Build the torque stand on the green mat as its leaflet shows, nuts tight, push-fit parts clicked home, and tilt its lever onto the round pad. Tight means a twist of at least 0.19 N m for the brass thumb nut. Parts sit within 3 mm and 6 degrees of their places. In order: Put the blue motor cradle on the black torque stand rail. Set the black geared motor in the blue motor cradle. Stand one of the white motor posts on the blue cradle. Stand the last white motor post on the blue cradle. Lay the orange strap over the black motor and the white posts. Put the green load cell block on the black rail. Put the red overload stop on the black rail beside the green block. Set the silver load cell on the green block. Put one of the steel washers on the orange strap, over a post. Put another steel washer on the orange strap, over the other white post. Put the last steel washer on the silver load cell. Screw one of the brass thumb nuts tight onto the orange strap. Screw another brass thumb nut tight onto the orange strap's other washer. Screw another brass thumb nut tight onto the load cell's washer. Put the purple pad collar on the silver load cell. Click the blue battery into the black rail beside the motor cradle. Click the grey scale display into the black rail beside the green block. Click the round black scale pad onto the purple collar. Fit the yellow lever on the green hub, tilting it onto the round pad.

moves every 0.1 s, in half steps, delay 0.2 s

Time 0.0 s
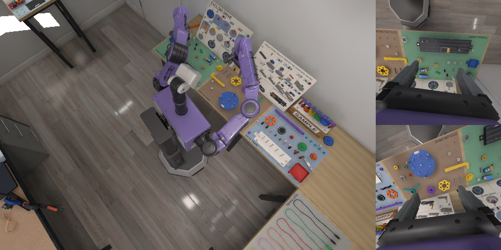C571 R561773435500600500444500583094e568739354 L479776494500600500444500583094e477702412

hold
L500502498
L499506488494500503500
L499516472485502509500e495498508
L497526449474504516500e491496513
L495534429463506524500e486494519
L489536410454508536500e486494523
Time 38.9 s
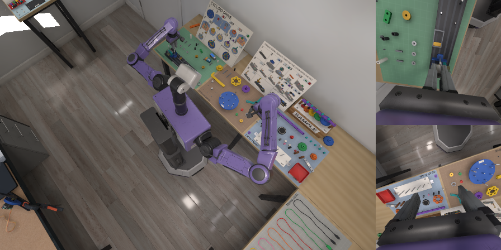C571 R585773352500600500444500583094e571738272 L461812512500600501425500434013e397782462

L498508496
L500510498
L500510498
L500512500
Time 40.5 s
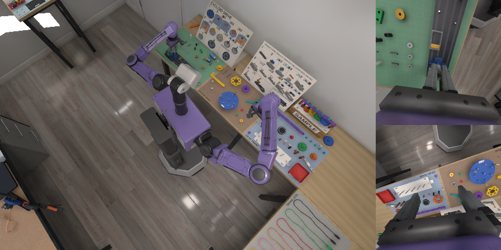C571 R585773352500600500444500583094e571738272 L461818511500600500425501434013e396784461

L500516500
L500534500
L500552500
L500558500
L500552500
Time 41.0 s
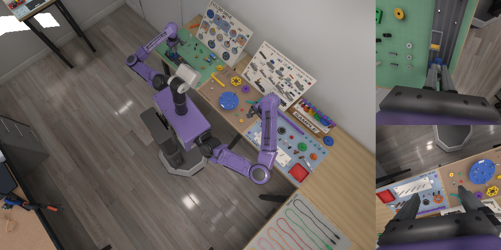C571 R585773352500600500444500583094e571738272 L461821511500600500425500433013e396785460

L500540500500500500510e499520492
L500524500502500500508
hold
hold
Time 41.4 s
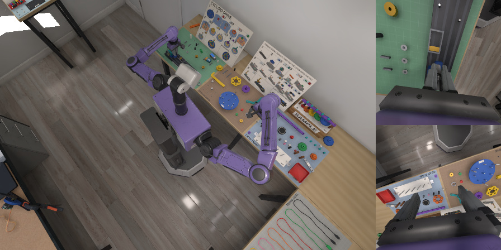C571 R585773352500600500444500583094e571738272 L461829511500600500425500433022e396788459

L500498500
L500484498
L500466500
L500440500
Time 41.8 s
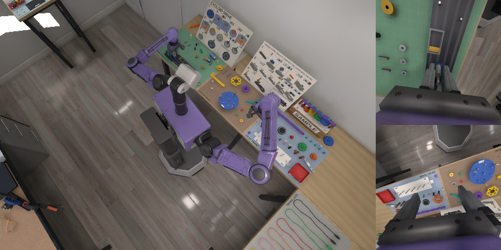C571 R585773352500600500444500583094e571738272 L461829511500600501425501433021e396788459

L500420500
L500420500
L500432500
L500456500498500500500
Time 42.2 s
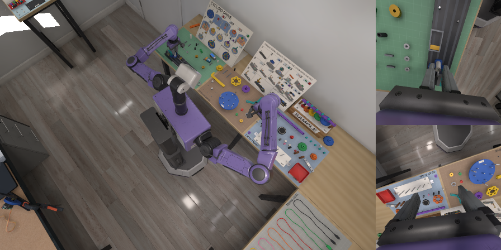C571 R585773352500600500444500583094e571738272 L461819511500600501425501433021e396784460

hold
hold
hold
hold
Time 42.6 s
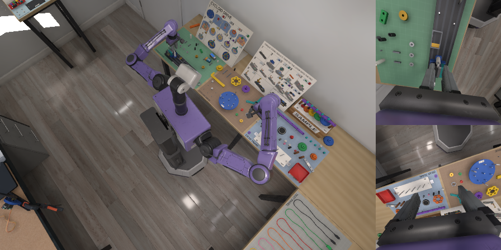C571 R585773352500600500444500583094e571738272 L461813511500600501425501433021e396782462

hold
B499500503
B496500511
B491500524
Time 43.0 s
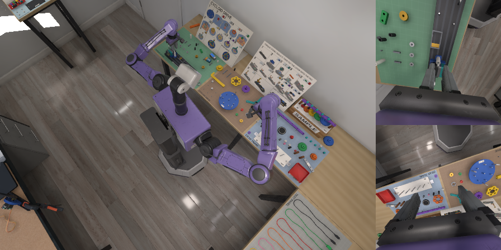C571 R585773353500600500444500583094e571738272 L460813511500600500426500433021e396782461

L496500498 B487500536
R496496502 L494500497 B483499547
L494500497 B479499557
B476499564
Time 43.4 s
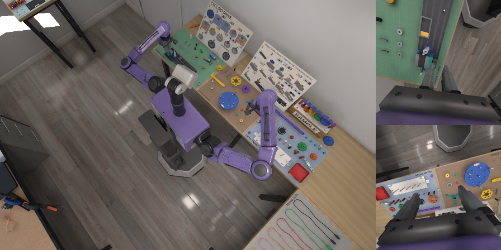C571 R580773361500600500436500577094e575738280 L440813506500600500433500426021e381782450

R498500500 B474498570
L498498498 B472498575
B471498576
B472498576
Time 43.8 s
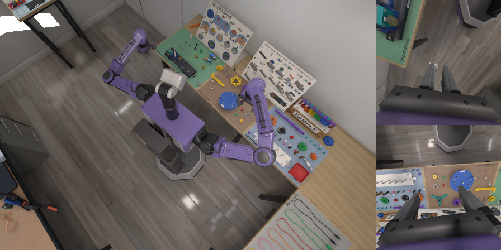C571 R567773378500600500421500561094e579738297 L399814489500600500450500414021e354782422

B473498575
B474498570
B476498563
B479499556
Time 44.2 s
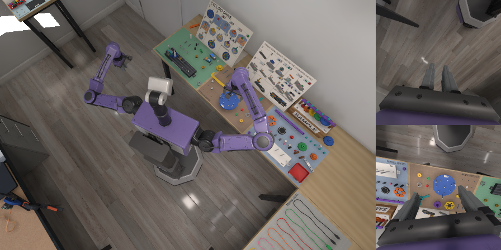C571 R549773391500600500409500542094e579738315 L361813463500600501470501405021e332782387

B483499546
B487499536
L504500504 B491499525
R504500500 B496500512
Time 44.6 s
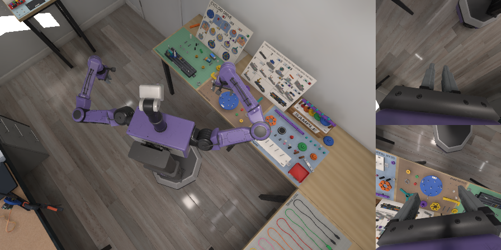C571 R536773397500600500404500529094e577738327 L340813441500600501484501401021e322782362

R504500498 L504500504 B502500506
B511500512
B522500524
R499502508 L500504504 B533501536
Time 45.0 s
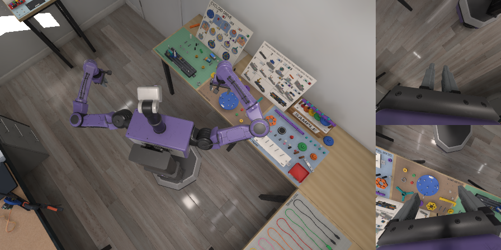C571 R534773402500600500403500525094e577738331 L336813438500600501488501401021e321782359

B542501546
L498504504 B550502554
B557503561
L498500500 B562504567
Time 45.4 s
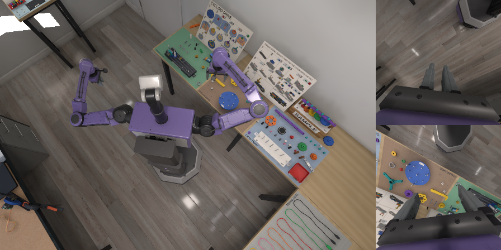C571 R526773433500600500401500511094e578738365 L324813441500600501502501400021e320782360

B565504569
B567504570
B567505571
R498500500 B566505570
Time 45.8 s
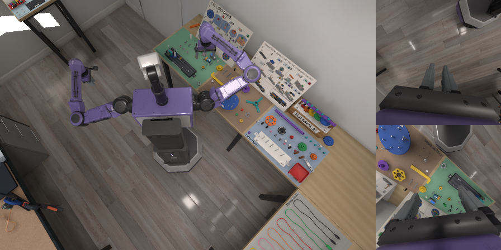C571 R509773470500600500400500493094e572738418 L309813441500600500520501402021e320782361

B563504564
B557503557
B550503552
B543502545
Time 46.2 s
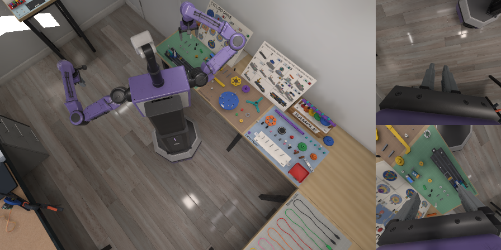C571 R483773507500600500404500473094e555738468 L293814439500600500539500408021e319782362

B534502535
L502498498 B524501524
R505498494 L502498498 B513501512
L504496500
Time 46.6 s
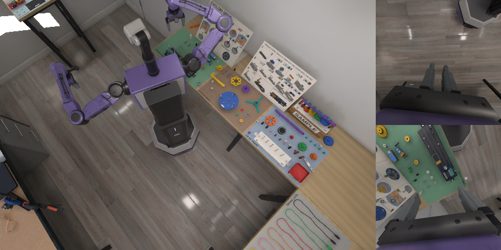C571 R464773526501600500407500462094e541738494 L283814436500600500550500413021e319782362

L504496498
hold
hold
hold
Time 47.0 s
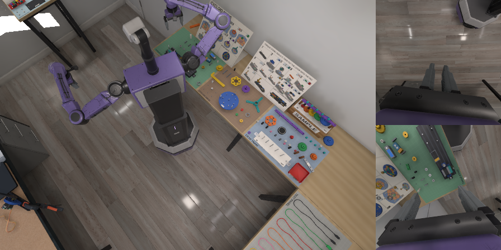C571 R465773525500600500407500462094e540738495 L284813436499600500550501413021e319782363

hold
hold
hold
hold
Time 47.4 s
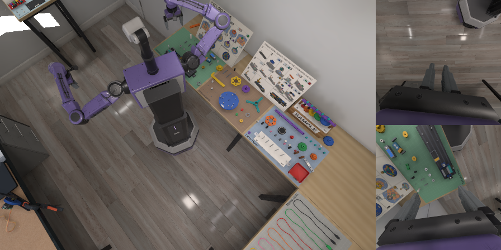C571 R465773525500600500407500462094e540738495 L284813436500600500550501413021e319782363

hold
R505514509500500500496 B500500500
R514528520500498500487
R527554535
